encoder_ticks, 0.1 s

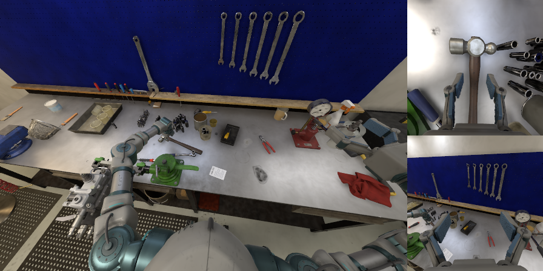R joints 61 70 13 135 -97 83 32, 355 -361 604, 94 32 -7, 33 -94 4, 96. L joints 83 34 -104 52 -99 61 96, 676 343 57, 26 19 -95, 93 -32 19, 49. Torso joints 481. Base. Head 8 50. Camera 64 -40 864, 63 12 -77, 15 -99 -3
2741,2843,2195,3582,944,2987,2407,96,2993,2437,869,2643,920,2747,3145,49,481,0,0,2048,2145,2621

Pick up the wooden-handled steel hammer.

2738,2840,2199,3583,944,2987,2406,96,2960,2401,877,2566,927,2721,3106,49,481,0,0,2048,2144,2621
